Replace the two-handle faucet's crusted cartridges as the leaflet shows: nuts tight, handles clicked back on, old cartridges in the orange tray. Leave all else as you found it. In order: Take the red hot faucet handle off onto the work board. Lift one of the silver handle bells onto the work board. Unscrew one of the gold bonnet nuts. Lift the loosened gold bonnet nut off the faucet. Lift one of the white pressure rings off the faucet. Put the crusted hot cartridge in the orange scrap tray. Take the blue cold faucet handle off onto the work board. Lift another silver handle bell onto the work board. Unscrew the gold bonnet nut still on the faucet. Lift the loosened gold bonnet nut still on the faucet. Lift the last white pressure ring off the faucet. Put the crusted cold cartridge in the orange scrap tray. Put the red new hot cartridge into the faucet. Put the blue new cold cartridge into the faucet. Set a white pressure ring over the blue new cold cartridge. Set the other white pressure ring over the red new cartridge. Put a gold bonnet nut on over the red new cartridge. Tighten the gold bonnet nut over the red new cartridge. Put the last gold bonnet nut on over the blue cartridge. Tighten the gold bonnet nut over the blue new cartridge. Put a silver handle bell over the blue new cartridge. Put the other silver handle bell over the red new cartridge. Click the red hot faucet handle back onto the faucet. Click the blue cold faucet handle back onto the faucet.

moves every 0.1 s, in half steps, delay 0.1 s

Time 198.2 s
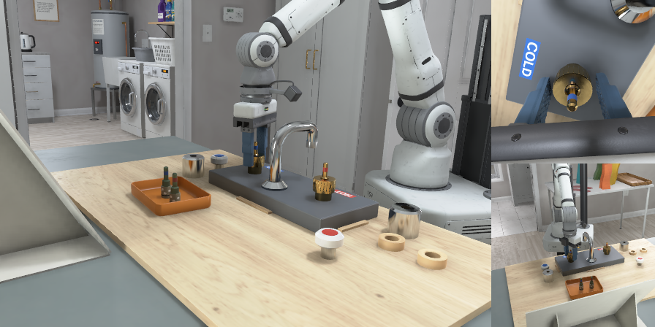C514 R505560493500600500462500408049e577453527

R500500500498396500500
R500500500500434500500
R500500502500476502500
hold
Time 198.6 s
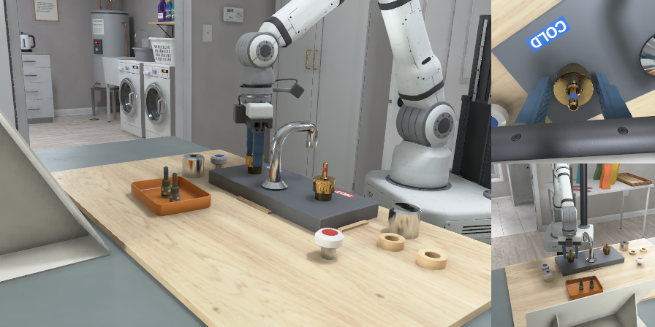C514 R505560493500600500521500402049e576453527

R502500500500500500460
R500500500500500500460
R500498500500500500460
R500498500500500500461
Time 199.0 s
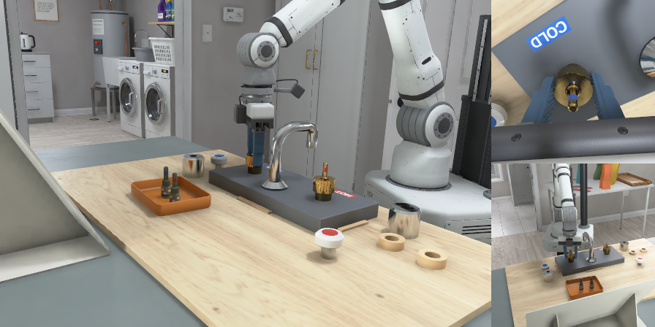C514 R505560493500600500522500402039e577453527

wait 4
R500496502
hold
hold
R500496502500542500500
R500496502500584500500
R500496500500602500500
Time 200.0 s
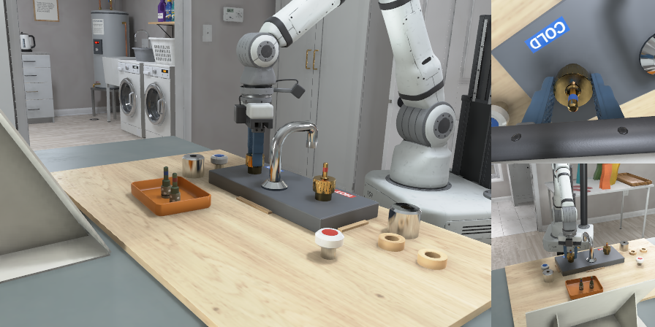C514 R505560493500600500519500402039e577453528

R500496500502604500500
R500496500502602500500
R500496500502602499500
R500496500502602499500
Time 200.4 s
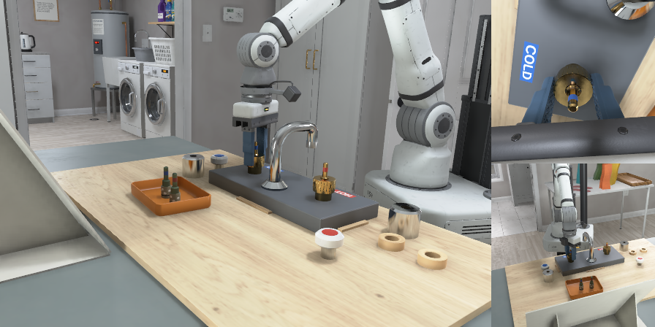C514 R505560493500600500440499420039e577453528

R500496500502602499500
R500496500502602499500
R500496500502602499500
R500496500502602499500
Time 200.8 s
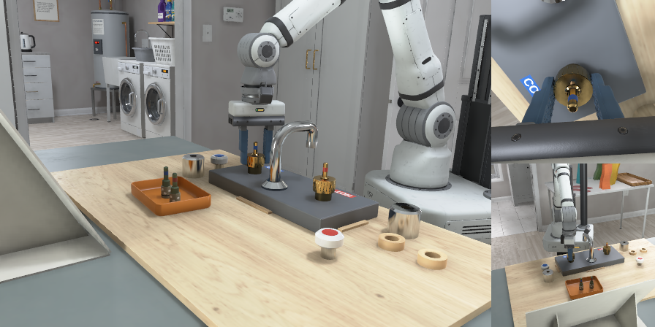C514 R505560493499600499401499484039e577453528

R500496500502602499500
R498496500500602498500
R498496500500602498500
R498496500500602498500
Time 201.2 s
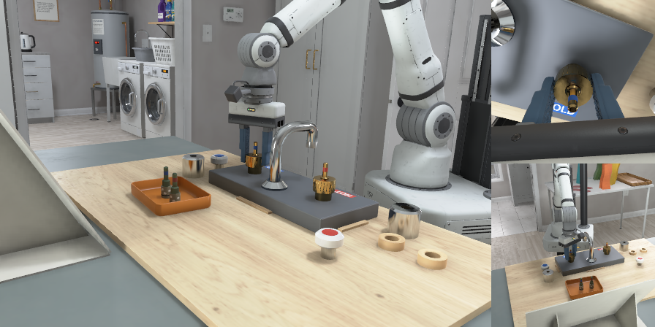C514 R505560493499600500412499548039e577453528

R498496500500602498500
R498496500500602500500
R498496500500600500500
R498496501500592500500
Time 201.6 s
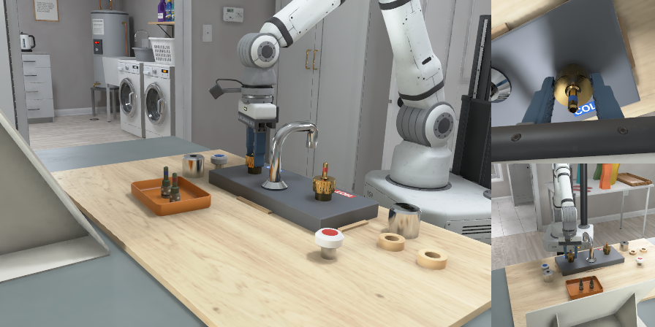C514 R505560493500600500478500598039e577453528

R498496501500584500500
R498496501502574500500
R498496501502562500500
R500496500500540500500
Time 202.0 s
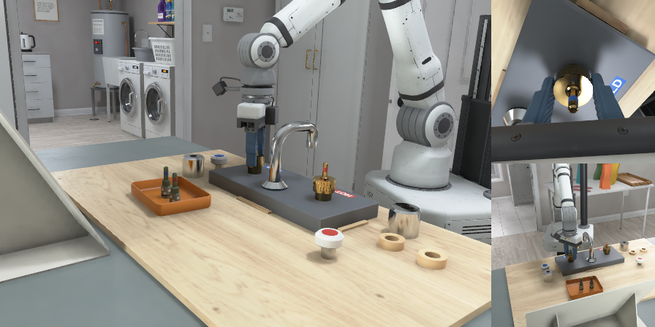C514 R505561493500600500533500594039e577453528

hold
hold
R502498499500502498517
hold
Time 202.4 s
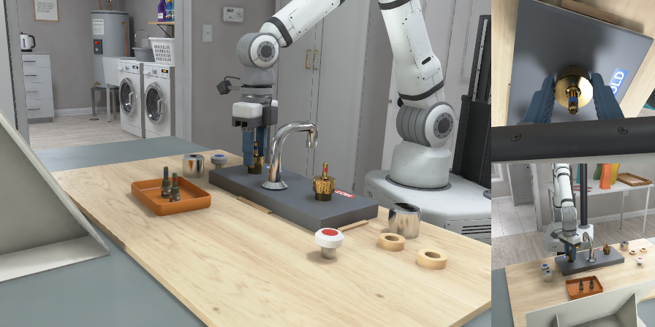C514 R505560493499600500553500585039e577453528

hold
hold
R500500502
hold
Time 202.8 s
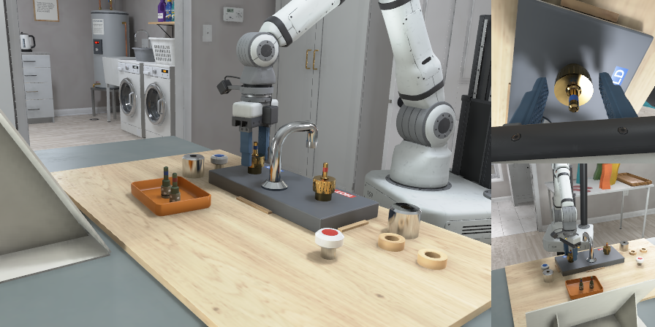C514 R505560493500600500554500584056e577453528

R500498500500498500512
R500488500500486500500
R498478501500472500500
R490472506500466500500
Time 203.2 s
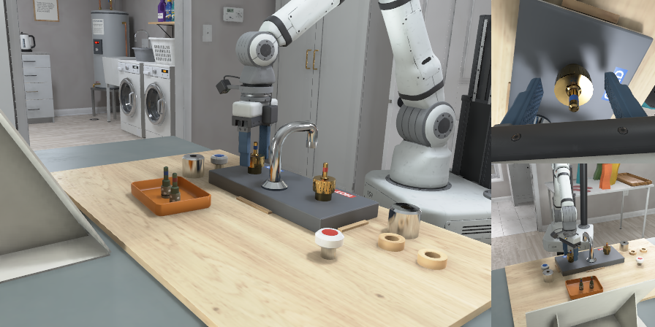C514 R505559493500600500550500587068e577453528

R479474511500464500500
R467478517500464500500
R458482521500464500500
R451486523500464500500
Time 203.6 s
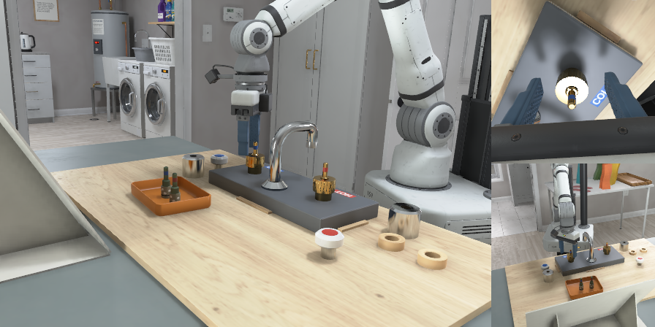C514 R500554495500600500526500597068e576453529

R447490524500464500500
R446496526500464500500
R446498526500464502500
R446498526500466502500
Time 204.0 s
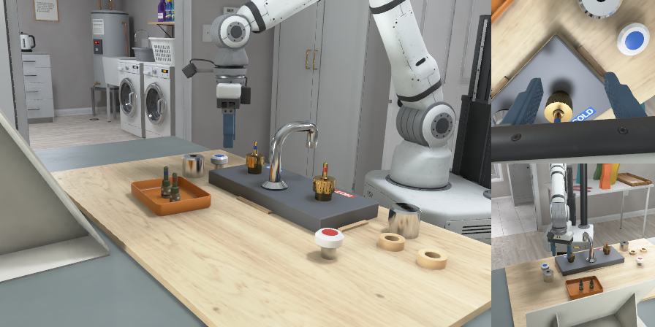C514 R489552501500600500499500600068e570456530

R447500524500466500500
R446506526500464500500
R449510525500464500500
R458514521500464500500
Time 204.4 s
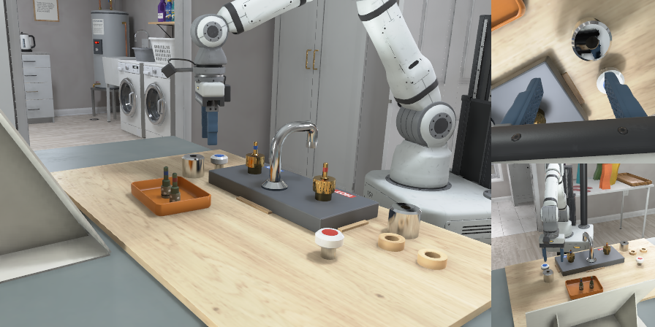C514 R478552506500600500473500596068e562460531

R468518515500464502500
R479520509500466502500
R490520506500468500500
R495512503500480500500
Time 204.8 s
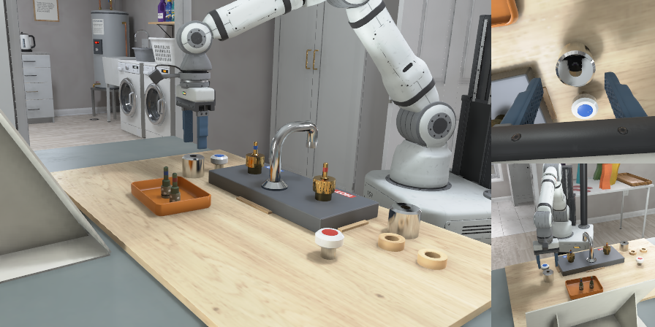C514 R471556510500600500448500586068e556464531

hold
hold
R502500499500500500500
R502502499
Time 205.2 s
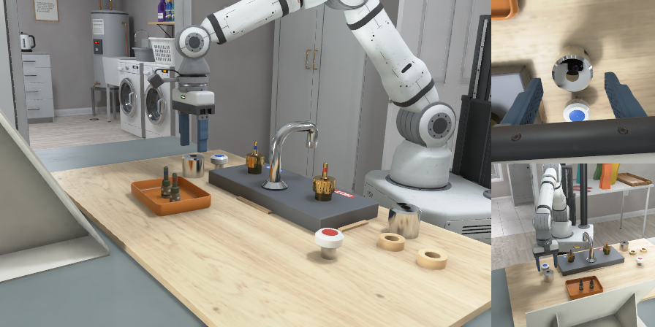C514 R470557510500600500441500581068e555465531

R500518500
R498536500
R498542500
R500536500
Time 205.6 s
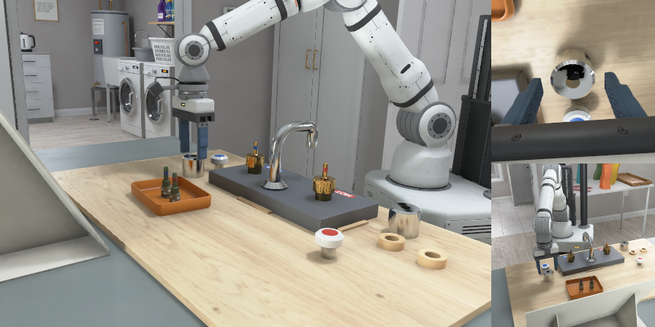C514 R470563510500600500441500581068e553466531

R502522500
hold
hold
R500498500500500500460
R500498500500500500460
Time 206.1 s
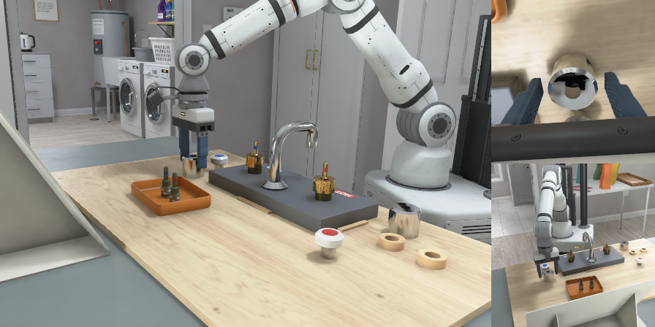C514 R470567510500600500441500581068e552467530

R500500500500500500460
R502500500500500500460
R500500500500500500460
R500500500500500500490
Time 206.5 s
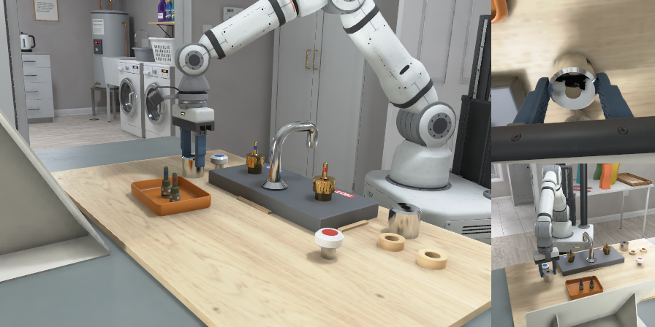C514 R470566510500600500441500581051e552467530

R500500500500500500490
R500500500500500500490
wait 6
R500502500
hold
hold
R505474497
R514448495
R532426485
R551424475
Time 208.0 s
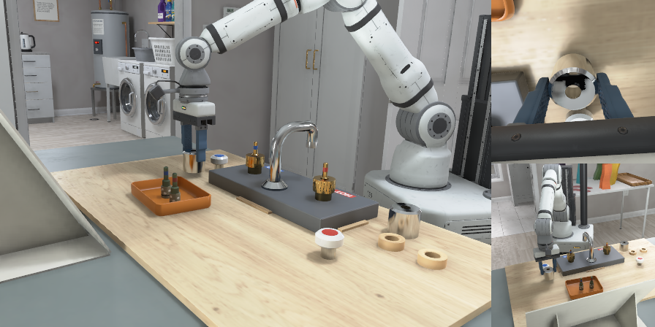C514 R471561510500600500441500581050e554465531

R565428468
R574438466
R579444463
R581450462
